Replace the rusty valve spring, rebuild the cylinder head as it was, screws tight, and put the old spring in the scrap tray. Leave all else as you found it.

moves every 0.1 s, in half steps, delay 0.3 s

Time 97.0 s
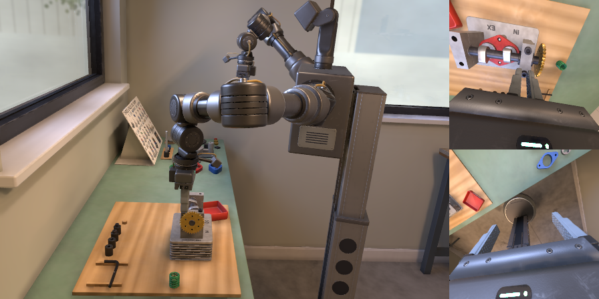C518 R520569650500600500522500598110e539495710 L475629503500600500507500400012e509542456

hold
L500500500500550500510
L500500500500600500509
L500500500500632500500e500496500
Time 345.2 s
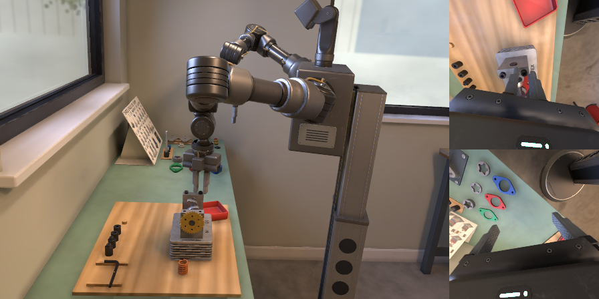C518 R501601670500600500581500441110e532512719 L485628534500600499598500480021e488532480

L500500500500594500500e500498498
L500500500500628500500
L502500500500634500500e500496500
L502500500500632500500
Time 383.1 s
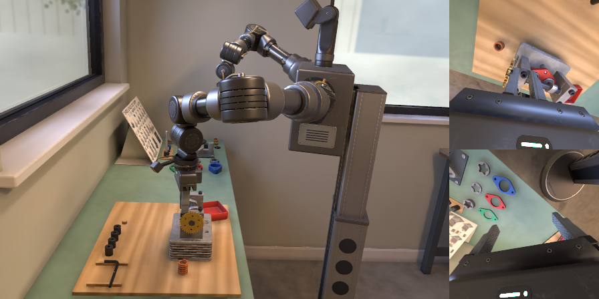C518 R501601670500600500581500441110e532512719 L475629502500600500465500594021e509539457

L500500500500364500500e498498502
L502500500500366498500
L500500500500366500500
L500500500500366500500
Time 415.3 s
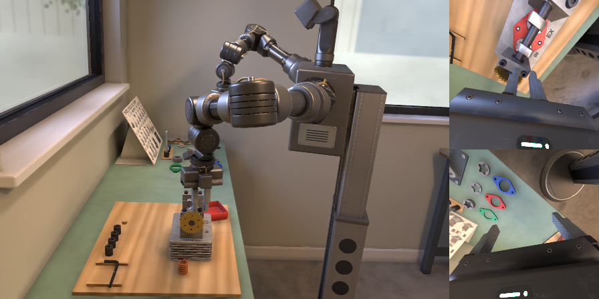C518 R501601670500600500581500441110e532512719 L486629503500600500590500544022e514540453

L500498500500366500500
L500498500500366500500
L502498502500364500500e500498498
L502500500500364500500
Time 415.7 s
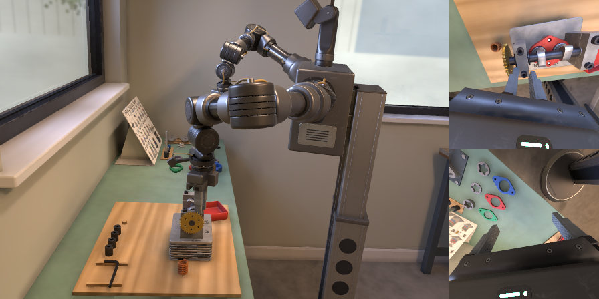C518 R501601670500600500581500441110e532512719 L486629503500600500521500598022e513541453

L500500500500366500500
L500502500500366498500e498498502
L500500500500366498500
L500500500500366500500
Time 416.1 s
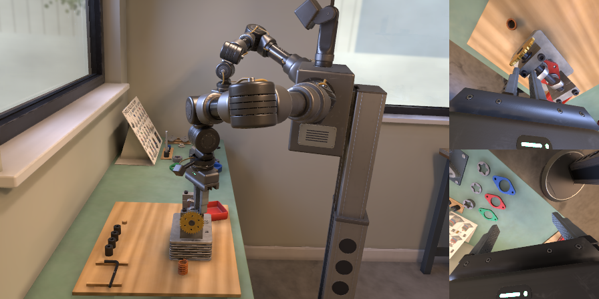C518 R501601670500600500581500441110e532512719 L486629503500600500437500577022e514540453

L500500500500366500500
L502500500500366500500e500498502
L500498500500366500500
L500498500500366500500
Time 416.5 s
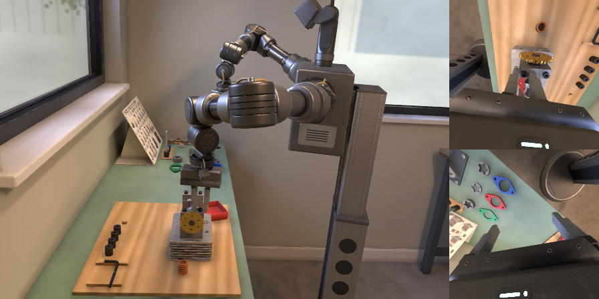C518 R501601670500600500581500441110e532512719 L486629503500600500400500498022e514541453

L500500500500382498478
L502500500500464498500e498496504
L500500500500558500500
L500500500500620502500
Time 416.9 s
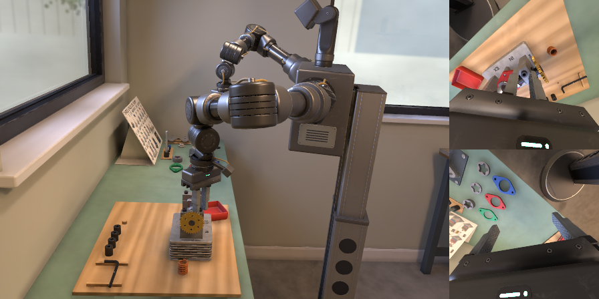C518 R501601670500600500581500441110e532512719 L486629503500600500439500421022e514541453

L500500502500634500500
L500500502500634500500e498496500
L500500502500634500500
L500500502500636500500
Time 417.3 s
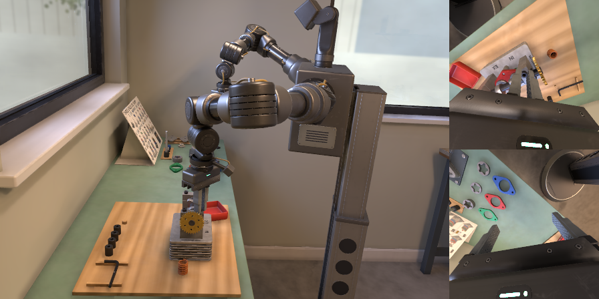C518 R501601670500600500581500441110e532512719 L486629503500600500428500431012e514541453

L500500502500636500500e498498502
L500500502502634500500
L500500502502634500500
L500500502502636500500e502500498
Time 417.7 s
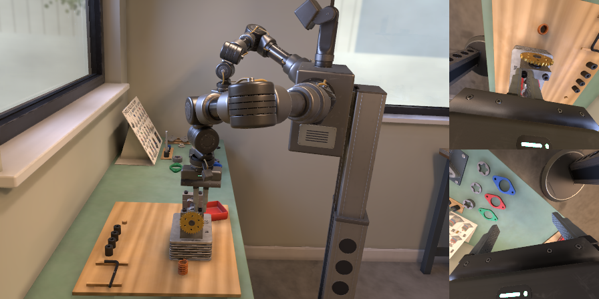C518 R501601670500600500581500441110e532512719 L486629503500600500401500513012e513541453

L502500500500636500500
L502500500500634500500
L502500500502634500500e502498500
L500500500502634500500
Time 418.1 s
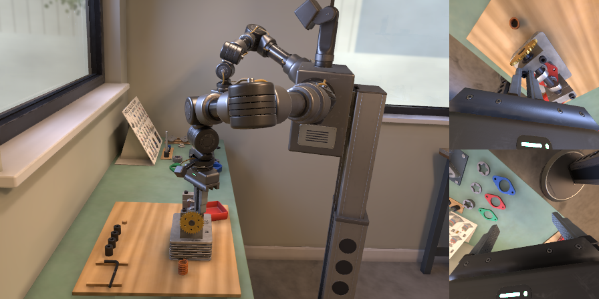C518 R501601670500600500581500441110e532512719 L486629503501600500448500586012e513541453

L500500500502636500500
L500500500500634500500
L500500500500636500500e500498500
L500500500500634500500
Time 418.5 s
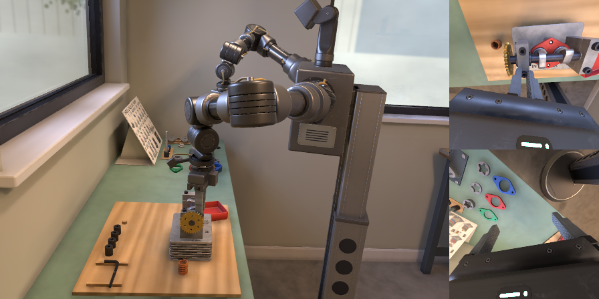C518 R501601670500600500581500441110e532512719 L486629503500600500535500594012e513540453

L500500500500634500500
L500500500502634500500e500498502
L500500500502636500500
L500500500500636500500
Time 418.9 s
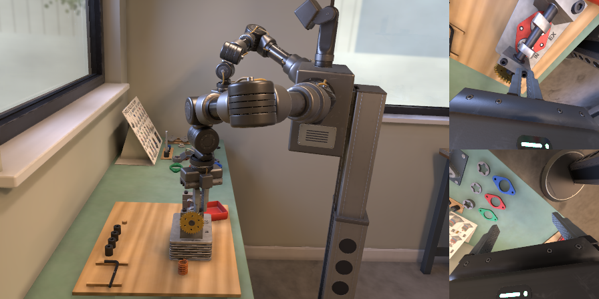C518 R501601670500600500581500441110e532512719 L486629503500600500595500532012e513540454

L500500500500626500500
L500500500500586500500
hold
hold
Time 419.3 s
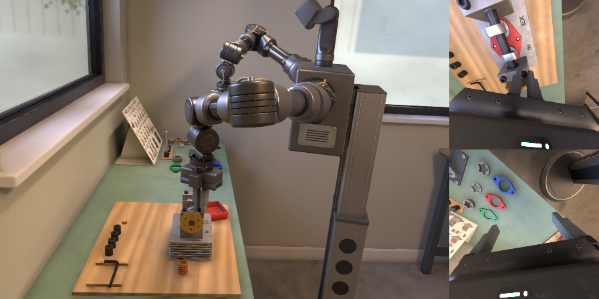C518 R501601670500600500581500441110e532512719 L486630503500600500584500446012e513540453

hold
L500500500500450500510e500494500
L500498500500400500509
L500498500500368500500
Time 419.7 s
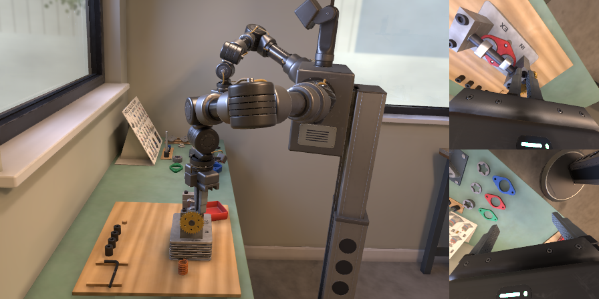C518 R501601670500600500581500441110e532512719 L486630503500600500558500418012e513541453

L500500500500366500500e502500498
L500500500500366500500
L500498500500366500500
L502498502500364500500e500498502
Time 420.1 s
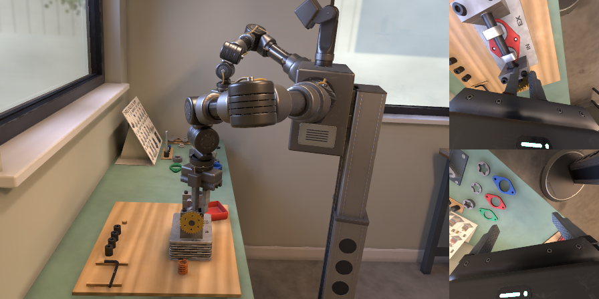C518 R501601670500600500581500441110e532512719 L486629503500600500591500458021e513540453

L502500500500366500500
L500500500498366500500
L500498500500366500500
L500498500500366500500e498496504
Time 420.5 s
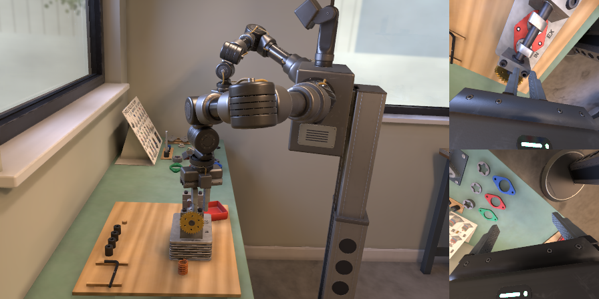C518 R501601670500600500581500441110e532512719 L486629503500600500589500545021e514540453

L500498500500366500500
L500500500500366500500
L500500500500366500500
L502498500500366500500e500498502
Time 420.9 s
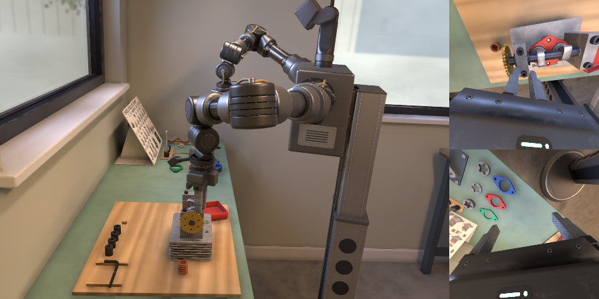C518 R501601670500600500581500441110e532512719 L486629503500600500521500598021e514541453

L502498500500364498500
L500498500500366498500
L500500500500366500500
L500500500498364500500e498496500
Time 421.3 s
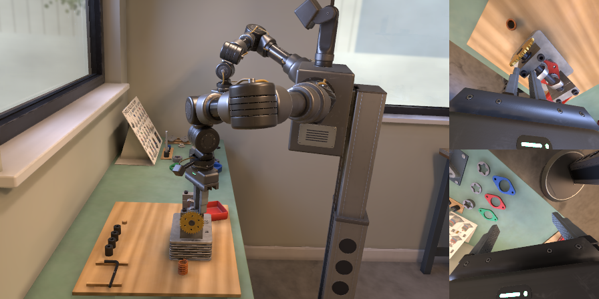C518 R501601670500600500581500441110e532512719 L486629503500600500437500577021e514541453

L500500500498364500500
L500498500500364500500
L500498500500366500500e502500498
L502498500500366500500
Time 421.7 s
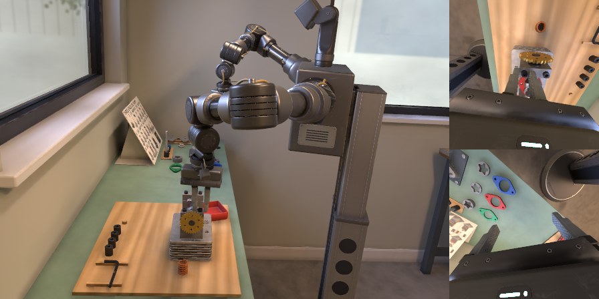C518 R501601670500600500581500441110e532512719 L486629503500600500400500499021e514541453

L500498500500382500479
L500500500500466500500
L500500500500558500500e500496500
L500500500500620500500
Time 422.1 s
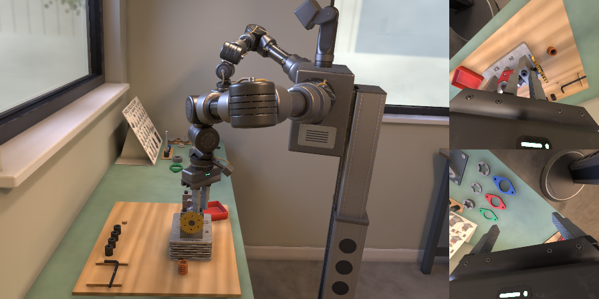C518 R501601670500600500581500441110e532512719 L486629503500600500439500421021e514540453

L500500502500634500500
L500500502500634500500e498498502
L500500502500636500500
L500500500500634500500
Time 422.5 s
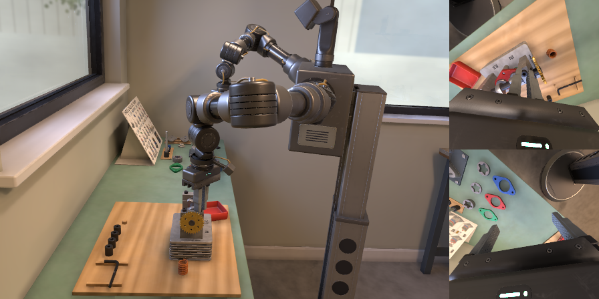C518 R501601670500600500581500441110e532512719 L486629503500600500428500430012e514540453

L500500500500634500500e500500502
L500500500500634500500
L500500500500634500500
L500500500500636500500e500498500
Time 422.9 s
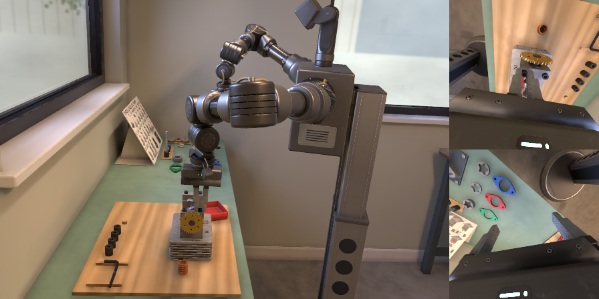C518 R501601670500600500581500441110e532512719 L486629503500600500401500513012e514540453

L500500502500634500500
L500500500500636500500
L500500500500636500500e500498500
L500500500500634500500
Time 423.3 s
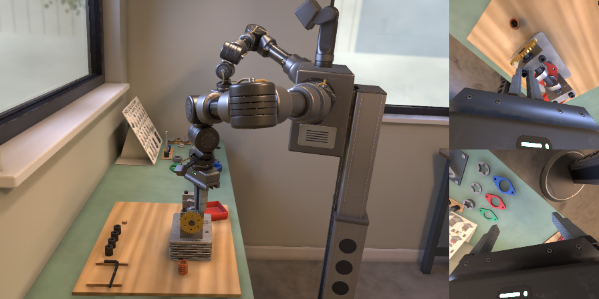C518 R501601670500600500581500441110e532512719 L486629503500600500448500585012e514540453

L500500500500634500500
L500500500500634500500
L500500500500634500500e500496500
L500500500500634500500
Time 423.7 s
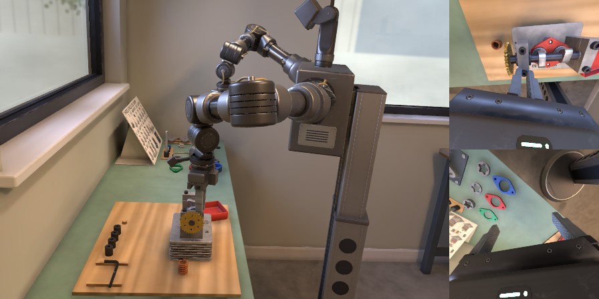C518 R501601670500600500581500441110e532512719 L486629503500600500535500594012e514540453

L500500500500634500500
L500500500500636500500
L500498500502634500500e502496500
L500498500500636500500
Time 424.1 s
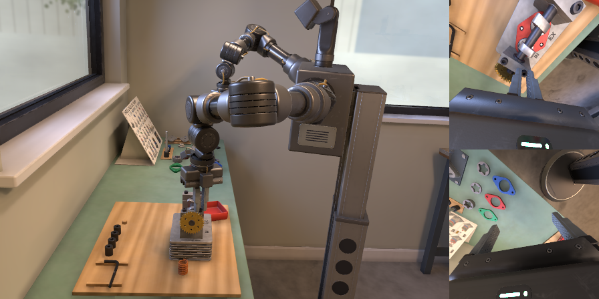C518 R501601670500600500581500441110e532512719 L486629503500600500595500532012e513540453

L500500500500626500500
L502500502500584500500
L502500502500538500500
hold
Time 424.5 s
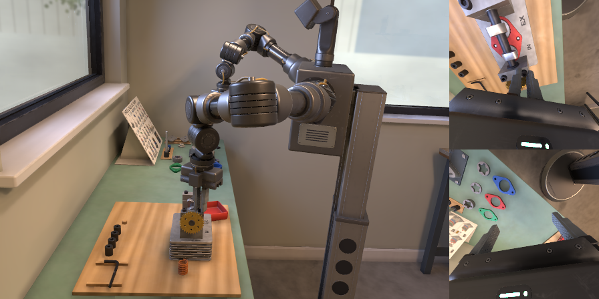C518 R501601670500600500581500441110e532512719 L486629503500600500584500445012e514540453

L500500500
hold
hold
L500500500500500500510
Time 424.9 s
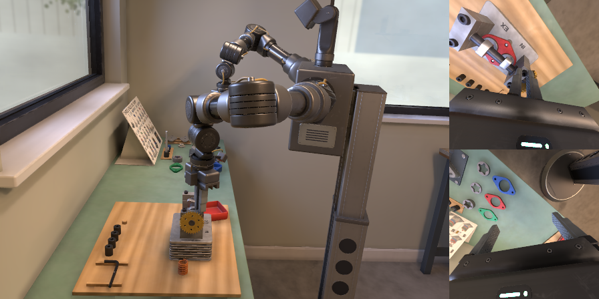C518 R501601670500600500581500441110e532512719 L486629503500600500558500419011e513540453

hold
hold
hold
L500500500500474500500
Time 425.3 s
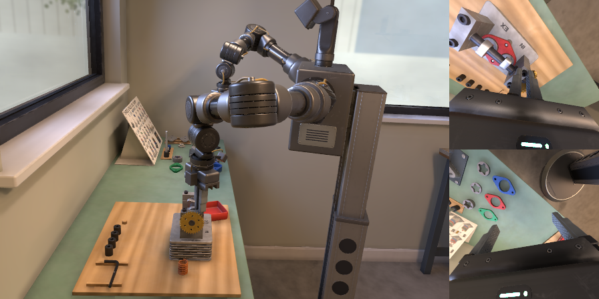C518 R501601670500600500581500441110e532512719 L486629503500600500558500419011e514540453

L502498500500426500500
L502498500500388500500e500496502
L500500500500370500500
L498500500500368500500
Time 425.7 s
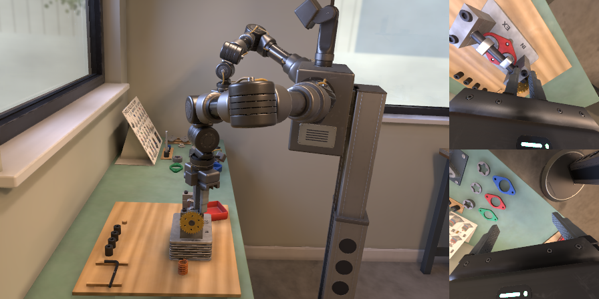C518 R501601670500600500581500441110e532512719 L486629503500600500566500425021e513540453

L500500500500366500500e500500500
L500500500500366500500
L502500500500366500500
L500500502500418500479
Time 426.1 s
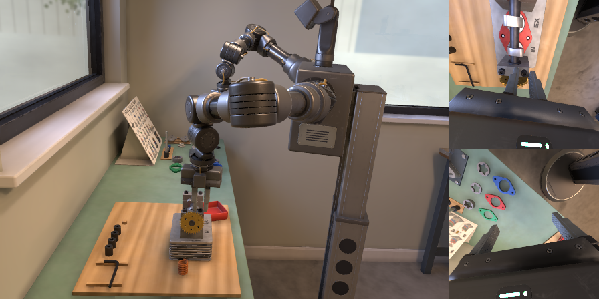C518 R501601670500600500581500441110e532512719 L486629503500600500600500500021e514540453

L502500500500514500500e500496502
L500500500500594500500
L500498500500630500500
L500498500500634500500e500498498
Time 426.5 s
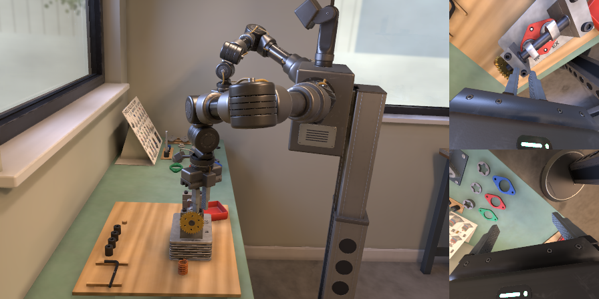C518 R501601670500600500581500441110e532512719 L486629503500600500577500564021e514541453

L500498500500634500500
L500498500500634500500
L500500502500636500500e500498498
L500500502500608500500
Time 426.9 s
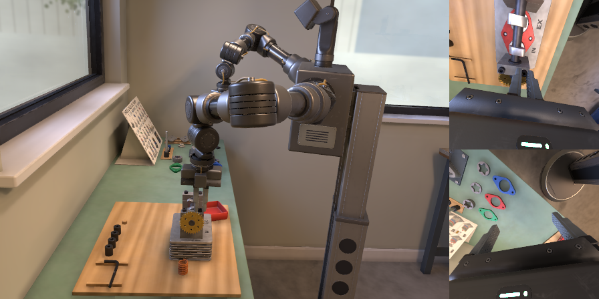C518 R501601670500600500581500441110e532512719 L486629503500600500599500487012e514540453

L500500500500560500500
hold
hold
hold
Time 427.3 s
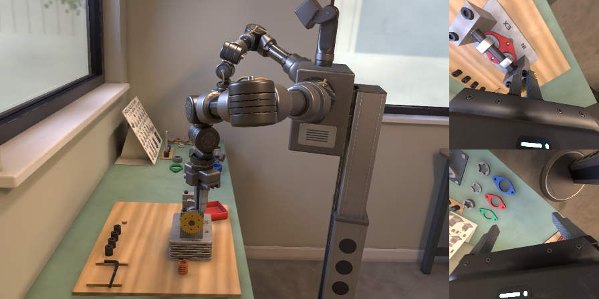C518 R501601670500600500581500441110e532512719 L486629503500600500561500421011e513540453

L500500500500500500510
hold
hold
hold
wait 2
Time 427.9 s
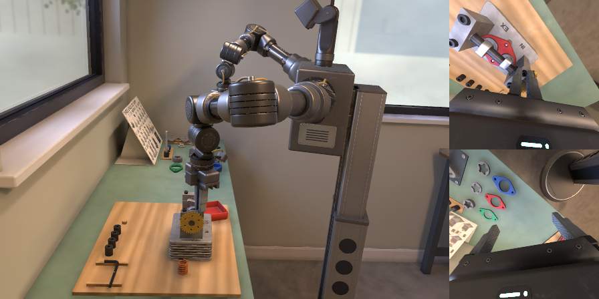C518 R501601670500600500581500441110e532512719 L486629503500600500558500419012e514540453

L500494500
L500484500
L500476498500484500503
L498472494500452500500
L495474486500420500500
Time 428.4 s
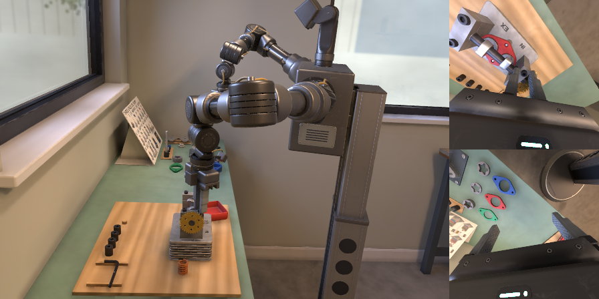C518 R501601670500600500581500441110e532512719 L486629503500600500558500419021e514540453

L490478475500400500500e519498489
L486486467500396500505e523500485
L482492461500394498500e521504487
L481498457500392500503e521510487
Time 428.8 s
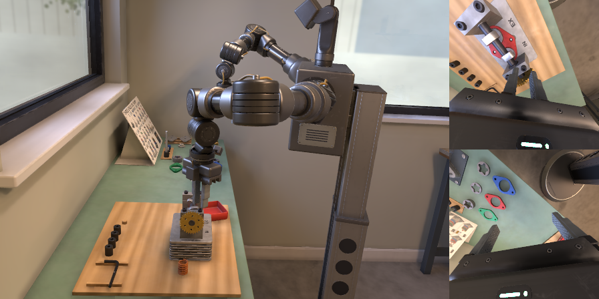C518 R501601670500600500581500441110e532512719 L486624502500600500578500437024e516539452

L481500455500392500500
L483504455498392500500
L483510459500392500500
L486516465498392500504
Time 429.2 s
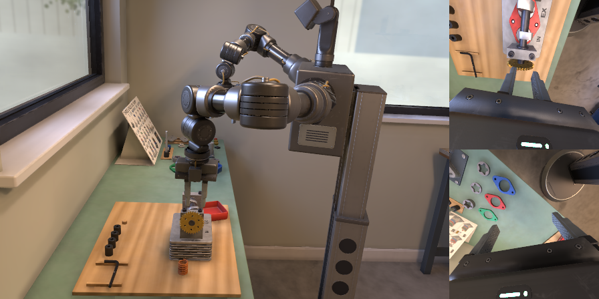C518 R501601670500600500581500441110e532512719 L483622495500600500600500503032e520540450

L488524473500394500500
L491532477498392500500e502506498
L493540484498392500500
L495544488498394500504
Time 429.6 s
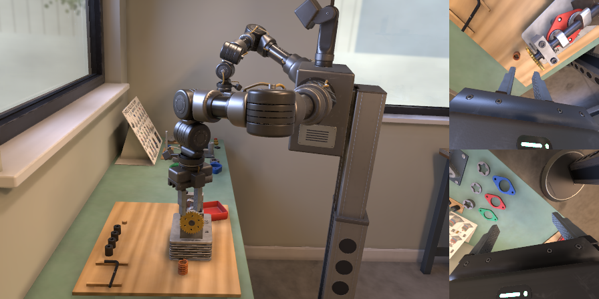C518 R501601670500600500581500441110e532512719 L479623487500600501573499569036e523543448

L497548492500394500500
L497548492500394502500
L497550492500392502500
L497550492500392500500
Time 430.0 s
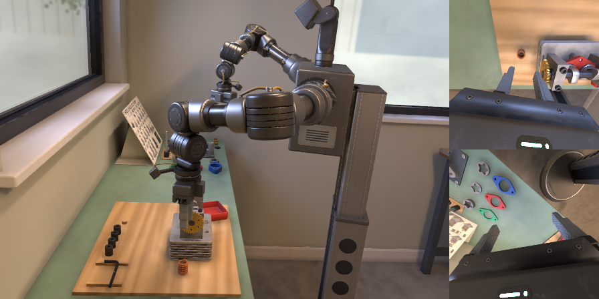C518 R501601670500600500581500441110e532512719 L478631483501600500509500600040e522545448

L498550494500392500500
L498548496500392500503
L500550498498392500500
L500546500500400500500
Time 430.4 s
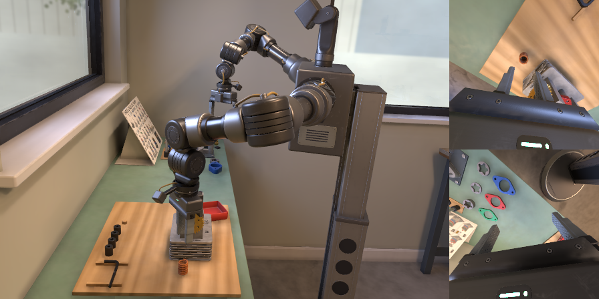C518 R501601670500600500581500441110e532512719 L477640481500600500441500581040e522548448

L500540500500414500500
L500530500500440500500
L500522500500470500500
L500512500
